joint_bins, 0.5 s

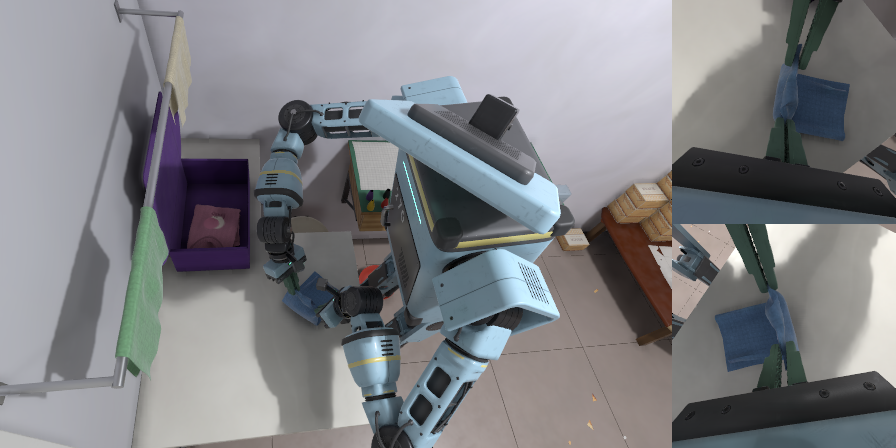R joints 82 20 -104 96 -85 54 -64, 341 23 92, -25 39 -89, 73 67 9, 9. L joints 42 43 -80 138 -161 81 39, 272 94 94, 37 -27 -89, -72 -68 -10, 2. Torso joints 512. Base. Camera 419 498 1139, -18 -54 -82, -98 12 13

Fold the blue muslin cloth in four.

128 141 123 148 113 119 138 15 171 115 71 129 117 132 171 6 128 128 128 128
